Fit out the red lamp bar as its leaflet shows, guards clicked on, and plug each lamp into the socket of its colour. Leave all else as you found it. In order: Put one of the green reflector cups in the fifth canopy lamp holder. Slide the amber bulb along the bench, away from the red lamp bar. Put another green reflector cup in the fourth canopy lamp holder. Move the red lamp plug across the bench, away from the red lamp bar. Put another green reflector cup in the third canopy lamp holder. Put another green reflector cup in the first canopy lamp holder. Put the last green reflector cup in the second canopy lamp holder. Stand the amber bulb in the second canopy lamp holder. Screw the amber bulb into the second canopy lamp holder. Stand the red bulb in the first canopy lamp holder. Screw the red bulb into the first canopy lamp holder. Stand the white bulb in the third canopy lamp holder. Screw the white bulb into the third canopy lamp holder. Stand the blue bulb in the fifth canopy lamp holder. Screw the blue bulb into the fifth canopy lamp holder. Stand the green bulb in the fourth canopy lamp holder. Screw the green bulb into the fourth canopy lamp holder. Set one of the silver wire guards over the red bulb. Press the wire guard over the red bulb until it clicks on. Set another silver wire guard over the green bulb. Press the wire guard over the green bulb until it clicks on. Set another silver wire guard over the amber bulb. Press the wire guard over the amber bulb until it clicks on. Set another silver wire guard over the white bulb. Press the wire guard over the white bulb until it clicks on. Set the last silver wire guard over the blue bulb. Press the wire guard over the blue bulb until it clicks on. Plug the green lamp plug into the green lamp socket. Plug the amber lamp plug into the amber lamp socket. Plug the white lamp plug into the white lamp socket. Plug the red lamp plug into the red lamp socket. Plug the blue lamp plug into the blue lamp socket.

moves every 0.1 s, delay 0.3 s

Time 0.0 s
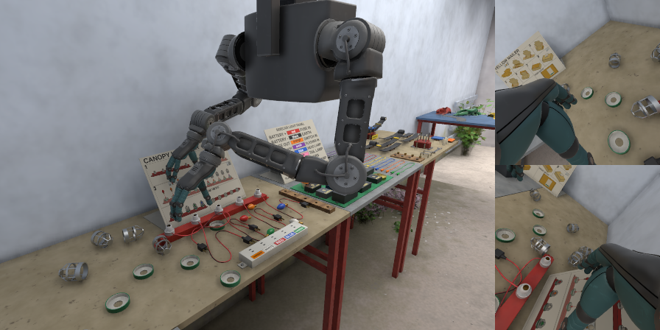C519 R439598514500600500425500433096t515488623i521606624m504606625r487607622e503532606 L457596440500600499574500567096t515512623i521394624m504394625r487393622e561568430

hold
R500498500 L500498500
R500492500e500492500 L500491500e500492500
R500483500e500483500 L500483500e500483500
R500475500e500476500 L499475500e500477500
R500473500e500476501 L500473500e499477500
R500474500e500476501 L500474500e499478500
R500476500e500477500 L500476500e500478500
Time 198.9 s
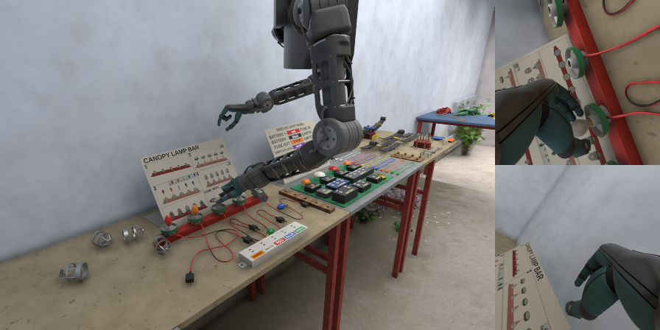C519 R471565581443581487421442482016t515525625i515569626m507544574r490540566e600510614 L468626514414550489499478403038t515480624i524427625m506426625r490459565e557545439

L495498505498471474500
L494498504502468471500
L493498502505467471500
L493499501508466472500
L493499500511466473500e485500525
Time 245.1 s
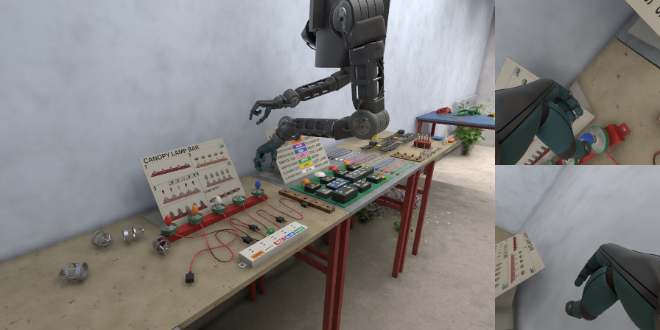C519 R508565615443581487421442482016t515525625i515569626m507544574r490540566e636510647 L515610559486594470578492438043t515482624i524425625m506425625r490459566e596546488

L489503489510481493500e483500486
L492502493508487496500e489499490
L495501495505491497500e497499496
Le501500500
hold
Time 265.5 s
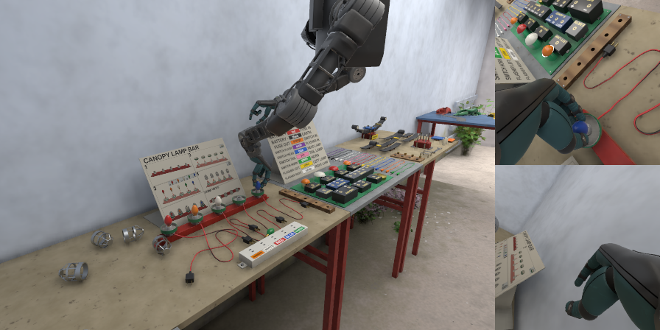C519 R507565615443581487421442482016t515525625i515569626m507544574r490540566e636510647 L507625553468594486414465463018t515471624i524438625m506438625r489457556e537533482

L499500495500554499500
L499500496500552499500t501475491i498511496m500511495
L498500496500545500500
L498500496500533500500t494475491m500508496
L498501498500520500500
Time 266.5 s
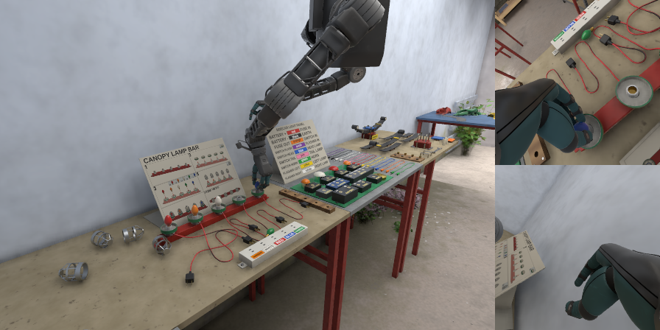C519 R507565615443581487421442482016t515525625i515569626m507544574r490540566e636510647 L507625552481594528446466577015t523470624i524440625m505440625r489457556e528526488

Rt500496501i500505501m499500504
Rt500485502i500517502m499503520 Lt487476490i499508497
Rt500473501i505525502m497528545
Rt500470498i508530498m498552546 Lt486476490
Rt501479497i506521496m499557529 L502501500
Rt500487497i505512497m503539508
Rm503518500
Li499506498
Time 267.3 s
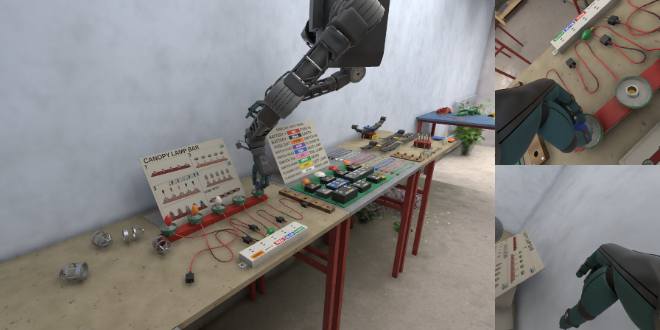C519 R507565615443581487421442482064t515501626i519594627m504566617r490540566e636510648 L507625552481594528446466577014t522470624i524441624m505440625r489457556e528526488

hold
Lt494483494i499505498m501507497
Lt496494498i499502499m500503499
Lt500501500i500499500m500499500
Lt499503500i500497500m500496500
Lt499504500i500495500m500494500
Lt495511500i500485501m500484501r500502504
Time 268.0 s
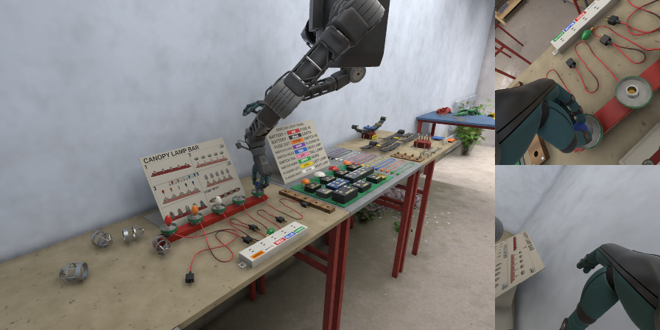C519 R507565615443581487421442482096t515488623i524606624m507606625r490540566e636510648 L507625552481594528446466577015t522470624i524441624m505440625r489457556e528526488

Lt493512500m501488501r500501505
Lt492510500r501501505
Lt496502500r501501506
Lt499498500
Lr500501504
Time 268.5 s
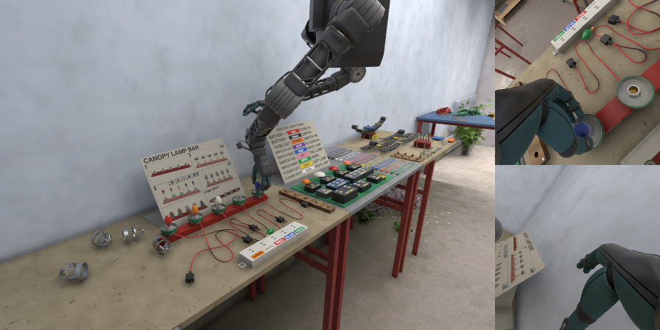C519 R508565615443581487421442482096t515488623i524606624m507606625r490540566e636510648 L508625552481594528446466577039t519481624i524428625m505426625r489459559e528526488

L500498500e496497500
L500495500t500499500
L499491500
L500487499
L500482499499498500500
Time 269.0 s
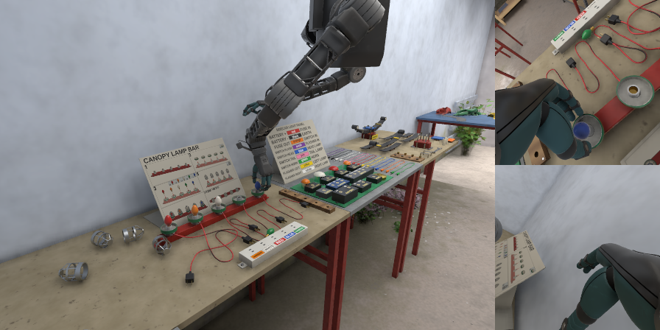C519 R508565615443581487421442482096t515488623i524606624m507606625r490540566e636510648 L508625552481594528446466577042t515482624i524425625m506425626r490460565e528525488

L500478498498494499500
L500475496497488498500
L500475493497482497500
L501475491496476496500
L501476490495471495500
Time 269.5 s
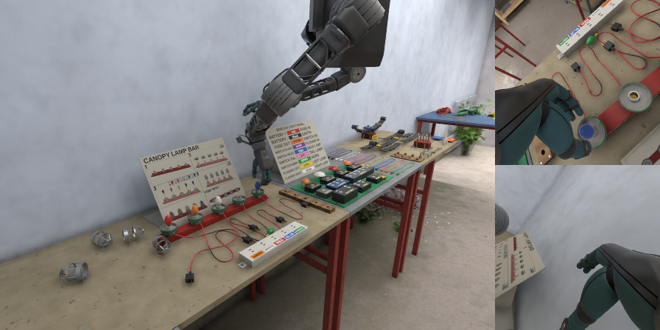C519 R508565615443581487421442482096t515488623i524606624m507606625r490540566e636510648 L508617552480594526444467576042t515482624i524425625m506425626r490460566e525523484

L500476489495467494500
L500476487496466493500
L500476486497465492500
L500476486498466492500
L500476487499466492500
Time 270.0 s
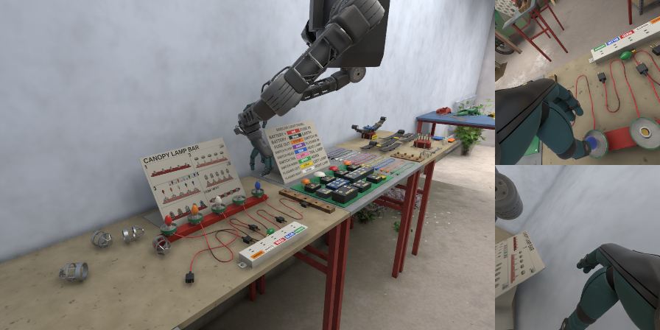C519 R508565615443581487421442482096t515488623i524606624m507606625r490540566e636510648 L508605547479597511415476546042t515482624i524425625m506425626r490460566e525522478

L499476486500466492500
L499477485501465491500
L500479483502465491500
L501482481502466492500e520497462
L501485479503466493500e524495460
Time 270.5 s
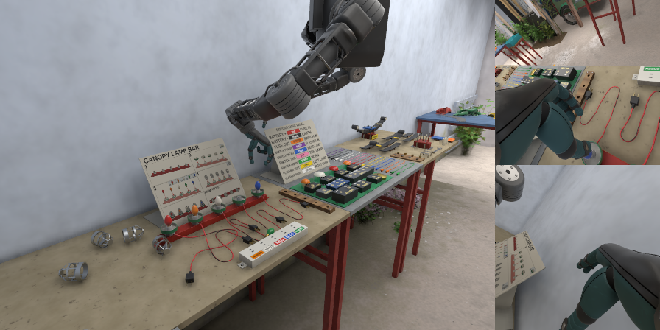C519 R508565615443581487421442482096t515488623i524606624m507606625r490540566e636510648 L508593539490600499401490490042t515482624i524425625m506425626r490460566e529522465

L501488476505466493500
L501491474506465494500
L501493472506465495500
L502494472507466495500
L502494472508466496500
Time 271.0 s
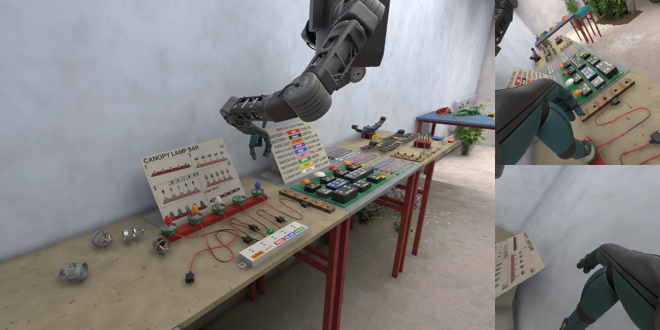C519 R507565615443581487421442482096t515488623i524606624m507606625r490540566e636510648 L509584529504600503424505435042t515482624i524425625m506425626r490460566e540521446

L503494472508466497500
L503494472508465498500
L503494472508465499500
L503494472508466500500
L503493473508467501500
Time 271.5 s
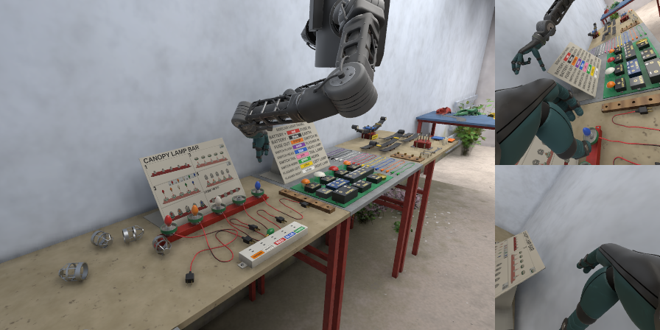C519 R508565615443581487421442482096t515488623i524606624m507606625r490540566e636510648 L510581516505598519475520405042t515482624i524425625m506425626r490460566e562514427

L503494476507470502500
L503494480506473503500e521468486
L502494484506476503500e520477491
L501494486505479503500
L502494489504482503500
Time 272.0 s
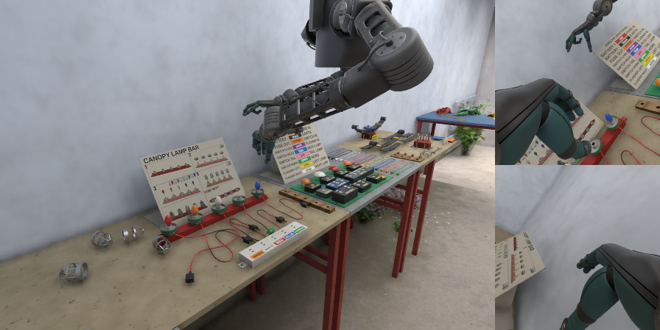C519 R508565615443581487421442482096t515488623i524606624m507606625r490540566e636510648 L511577502490594531530533410042t515482624i524425625m506425626r490460566e581497414

L502494490503483503500
L502494490503483502500
L502492488504479503500
L502488485504474505500
L503487482504470506500
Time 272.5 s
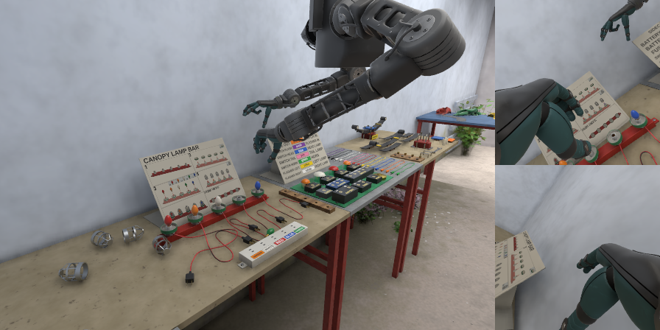C519 R508565615443581487421442482096t515488623i524606624m507606625r490540566e636510648 L512574495473591532557542429042t515482624i524425625m506425626r490460566e594492412

L502486480504468507500
L502487481503470507500
L502488485502475506500
L501491489501481505500
L500494493500487504500
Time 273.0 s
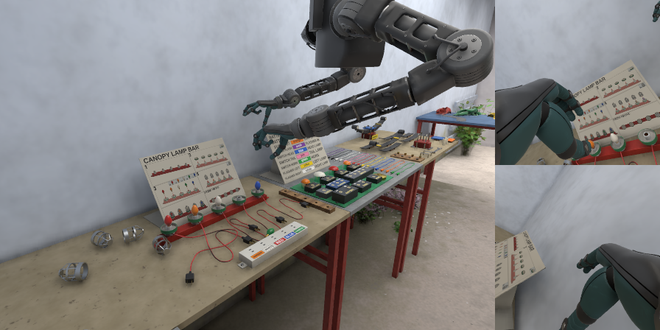C519 R508565615443581487421442482096t515488623i524606624m507606625r490540566e636510648 L512568486454586521578551463042t515482624i524425625m506425626r490460566e625501429

L500497497500493502500
hold
hold
L500500500
hold
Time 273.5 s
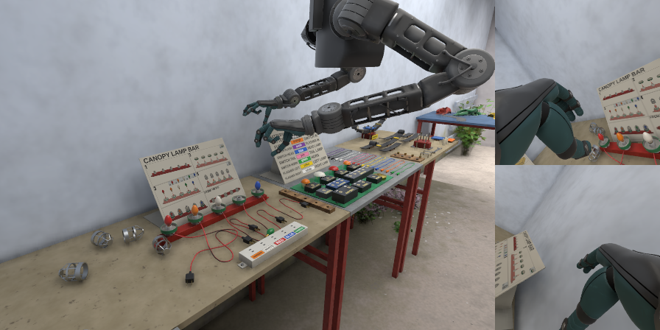C519 R508565615443581487421442482096t515488623i524606624m507606625r490540566e636510648 L513564481443582507581557488042t515482624i524425625m506425626r490460566e642508452

hold
B502502495
B504504488
B507506479
B510509471
B513512463
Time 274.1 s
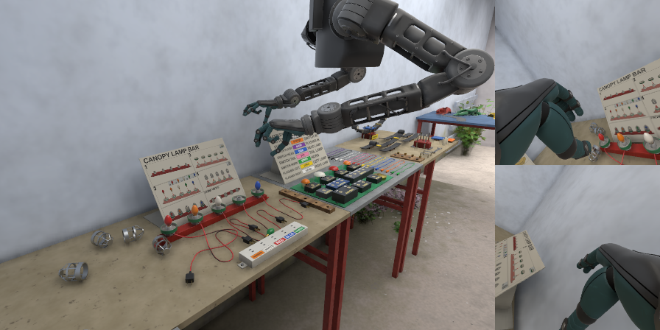C519 R508565615443581488420442483096t515488623i524606624m507606625r490540566e636510647 L512564481443582508581557488042t515482624i524425625m506425626r490460566e642508452

B516515455
B519517447
B521521440
B522525434
B523529429
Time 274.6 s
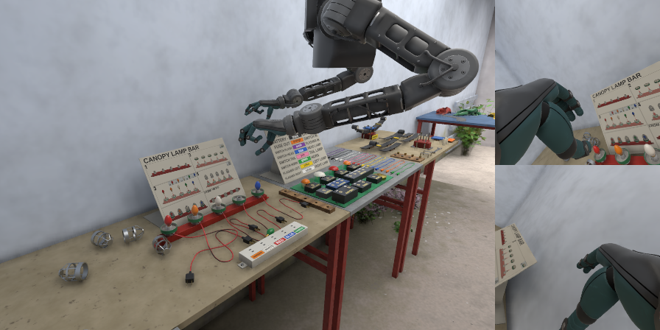C519 R510565619442581495419442492096t515488623i524606624m507606625r490540566e641510637 L498564485445582514579557478042t515482624i524425625m506425626r490460566e626508442

B524532423
B524536419
B523539415
B522543413
B520545411
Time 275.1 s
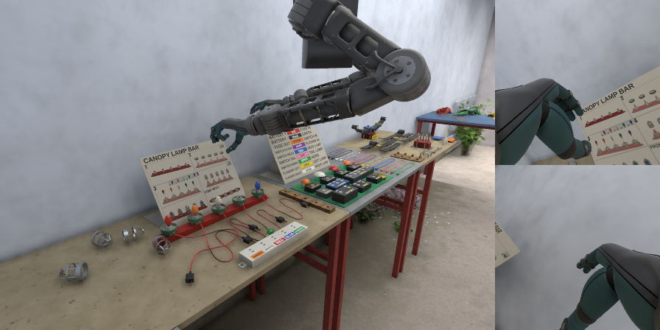C519 R517565623443581509420442512096t515488623i524606624m507606625r490540566e648510610 L473564495450582527571557460042t515482624i524425625m506425626r490460566e587508424

B517547410
B514548410
B511549410
B508548412
B505547414
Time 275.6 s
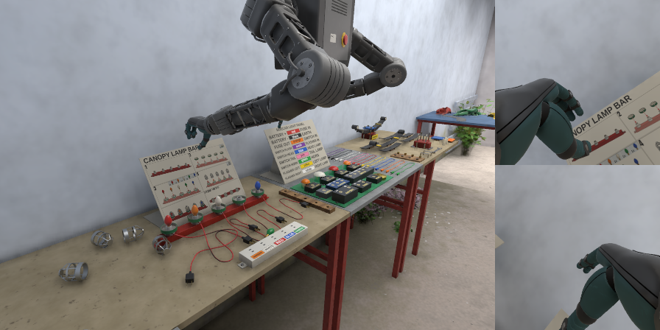C519 R529565618448581526427442536096t515488623i524606624m507606625r490540566e649510568 L448564510460582541556557440042t515482624i524425625m506425626r490460566e536508408

B502545417
B499542420
B497538425
B495534431
B494531437
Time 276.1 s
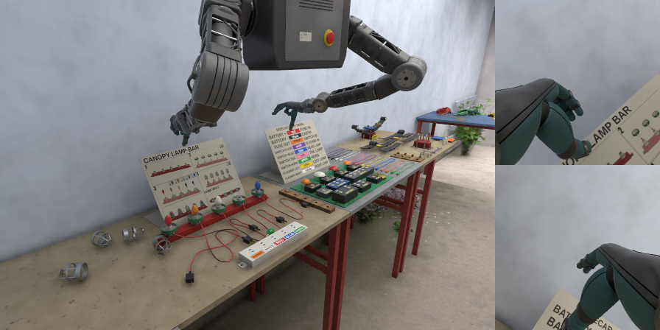C519 R542565605458581540441442556096t515488623i524606624m507606625r490540566e642510520 L433564526474582551535557426042t515482624i524425625m506425626r490460566e485508402

B494527443
B494523450
B494518458
B494515466
B495511474
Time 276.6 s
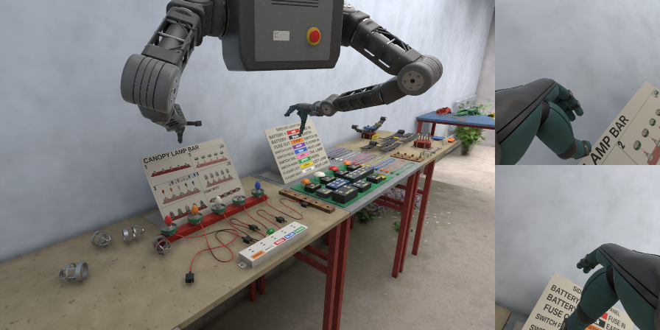C519 R553565589468581549455442568096t515488623i524606624m507606625r490540566e630510483 L429564537487582556518557420042t515482624i524425625m506425626r490460566e450508406

B497507483
B499503491
hold
hold
hold
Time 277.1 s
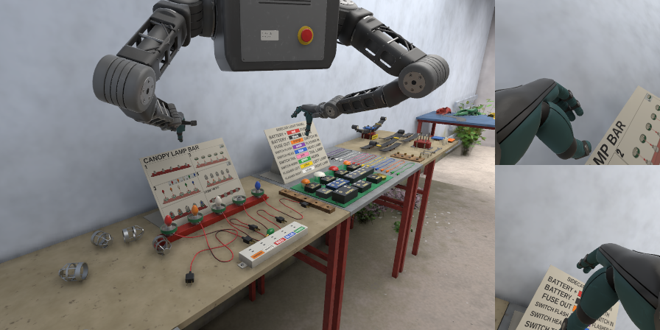C519 R558565581473581552462442572096t515488623i524606624m507606625r490540566e623510466 L430564541492582557510557419042t515482624i524425625m506425626r490460566e436508409

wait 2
R499504497499499500500t500508501i500492501m500492500
R497509494498498501500t500511501i500488501m500488500
R494517488496496501500t500515501i500487501m500489500
R491524483494493502500t500513500i500489500m500488500
R488530475492491502500t500512500i500489500m500488500
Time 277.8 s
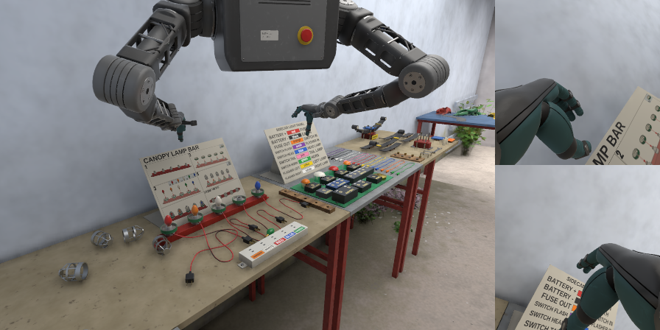C519 R558565581473582551462442572096t515489623i524604625m507605625r490540566e623510466 L430564542492582557510557419042t515482624i524425625m506425626r490460566e435508410

R485533469491489502500t500513500i500489500m500488500
R481530462489487502500t500513500i500489500m500488500
R479524459489486501500t500511500i500489500m500488500
R478516454488486501500t500501500i500499500m500498500
R476510450488486500500t501506499i500497499m500497499r500500498
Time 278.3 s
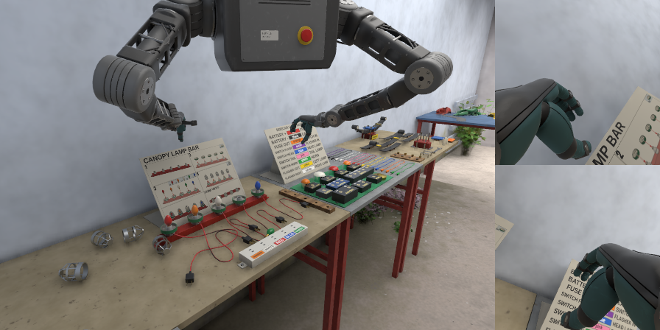C519 R553578570465586538455449573059t515510624i524584626m507585626r490540566e629508471 L430564542492582557510557419042t515482624i524425625m506425626r490460566e435508410

R475504448488485500500t500502500i500496500m500497500r500500499
R474502448488485500500t500503500m500495500r500500501
R474501447488485499500t500501500i500498500m500498500r500500501
R474501447488485499500t500508499i499496499m500496499r500500498
R474502448488484498500t500501500i500499500m500499500r500500499
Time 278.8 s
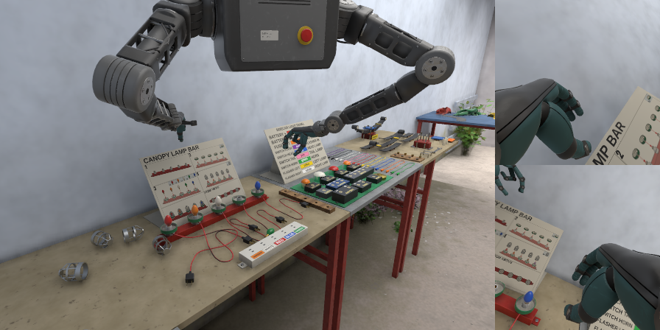C519 R542585546458590512438462568039t515521624i524575625m507575625r490540565e640502482 L430564542492582557510557419042t515482624i524425625m506425626r490460566e435508410

R474504450488484498500r500500501
R476511454489484498500r500500502
R479519459489485497500i500501500r500500501
R483530467490485497500
R484539473491486497500
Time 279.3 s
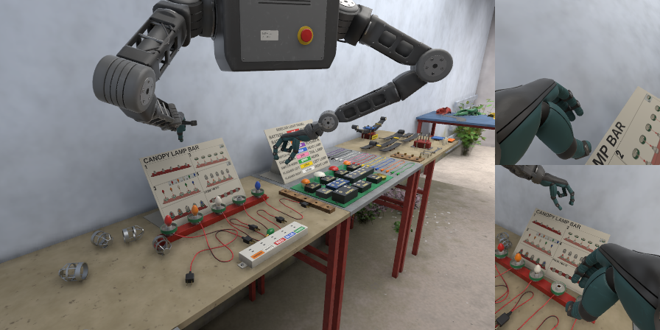C519 R529586518462591483420477556032t515524624i524571625m507571625r490540565e644504497 L430564542492582557510557419042t515482624i524425625m506425626r490460566e435508410

R487549480491487497500
R487555484491487497500
R489557488492487497500
R489554488493488497500
R490547489494489497500
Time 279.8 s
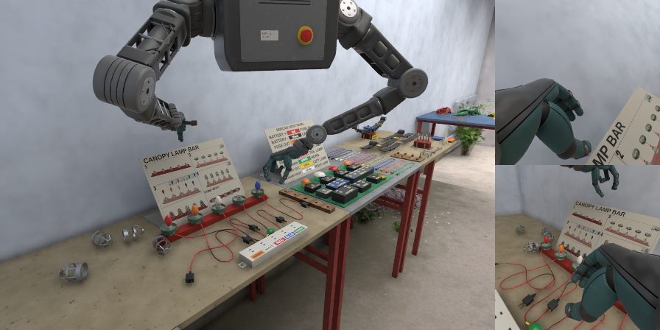C519 R521602500474588460408489536034t515522624i524572625m507571625r490540566e636519515 L430564542492582557510557419042t515482624i524425625m506425626r490460566e435508410

R491538492495491497500
R494527495496494498500
R497518496497496498500
R499509497
hold
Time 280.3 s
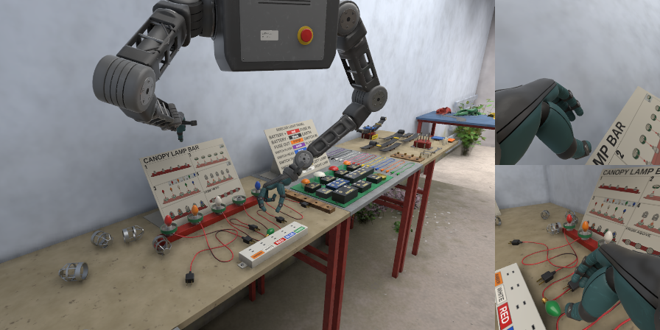C519 R517627493488583446402498518034t515522624i524572625m507571625r490540566e614532540 L430564542492582557510557419042t515482624i524425625m506425626r490460566e435508410

hold
hold
hold
R499502494501500500500
R499505488503500500500
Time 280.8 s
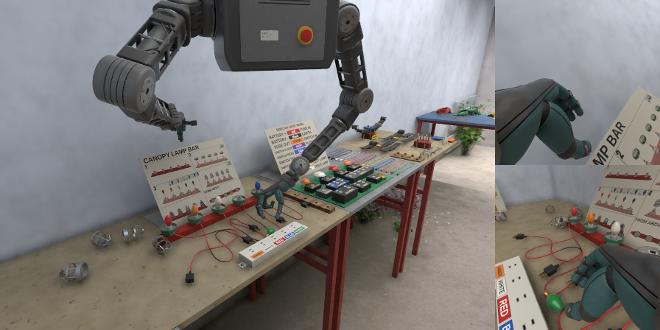C519 R517632492492582444401500514034t515522624i524572625m507571625r490540566e606533545 L430564542492582557510557419042t515482624i524425625m506425626r490460566e435508410

R500510479504500499500
R500514476505500499500
R499518480
R499518486502501500500
R499515495
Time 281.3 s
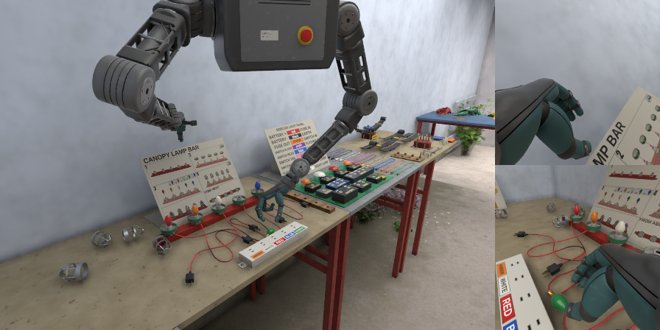C519 R516634488492584446401500514034t515522624i524572625m507571625r490540566e608536537 L430564542492582557510557419042t515482624i524425625m506425626r490460566e435508410

R500510495
R500506498t500499500
hold
Rt501498501
Rm500502501
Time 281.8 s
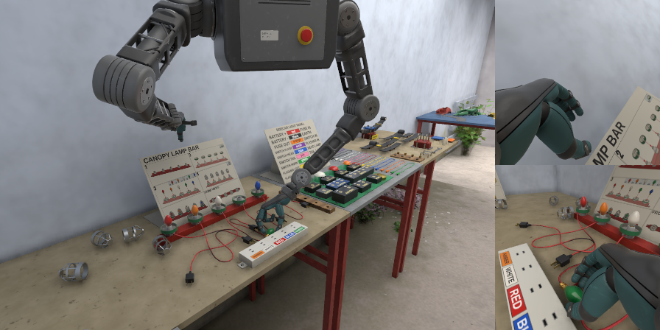C519 R516641481492586449401499515033t515523624i524572625m507571625r490540566e605539529 L430564542492582557510557419042t515482624i524425625m506425626r490460566e435508410

Rt501498501
R502502499t500505500i500488500m500490501
Rt500506500
Rt500507500i500494500m499493501
Rt500502499i500498499m499499499
Rt502508498i499496499m499498499r500500499
Rt502514496i499491498m499495498r500500497
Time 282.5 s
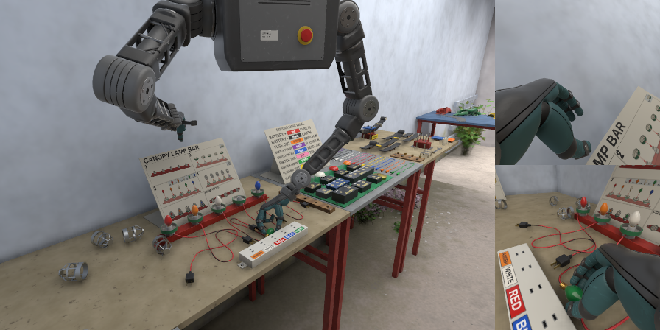C519 R515641481491586449401499515024t515525625i524564626m507565626r490540566e605539529 L430564542492582557510557419042t515482624i524425625m506425626r490460566e435508410

Rt502518495i498490497m499492497
Rt502516495i498489496r500500497
Ri498488496m500492497r500500497
hold
Rr500500497
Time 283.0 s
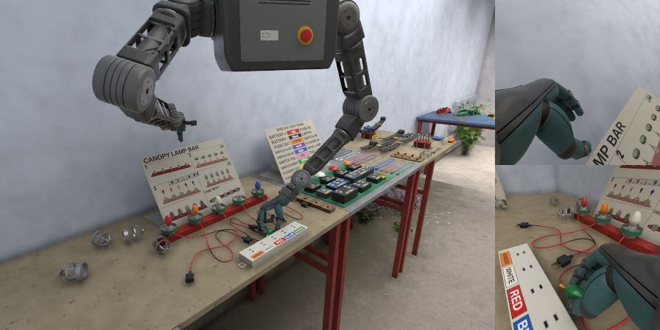C519 R515641481491586449401499515020t514529624i524564626m506564625r490540564e605540529 L430564542492582557510557419042t515482624i524425625m506425626r490460566e435508410

Rt503516496r500501497
hold
Rm499493498r500501497
hold
hold
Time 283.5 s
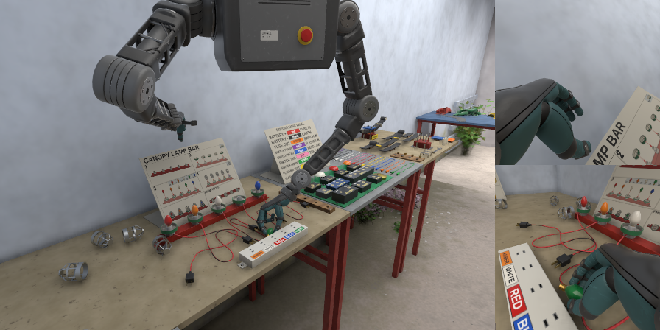C519 R515641481491586449401499515019t514529624i524563626m507563624r490541560e605540529 L430564542492582557510557419042t515482624i524425625m506425626r490460566e435508410

R502499501r500501499
R502497501
R501492500500500499500
R499486500500499499500t503511497i498491497m500496499r500501499
R498480502502498499500
